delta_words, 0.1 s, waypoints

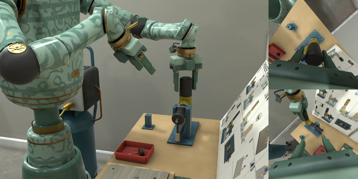R 27 251 984, 54 77 36, 56 -1 -83, 56. L 182 370 1142, -1 100 1, 97 0 25, 60. Base. Camera 1337, -1 31 95, 100 3 0

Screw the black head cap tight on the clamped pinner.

R right 1 L left 1 up 1 ccw 37 B500500500
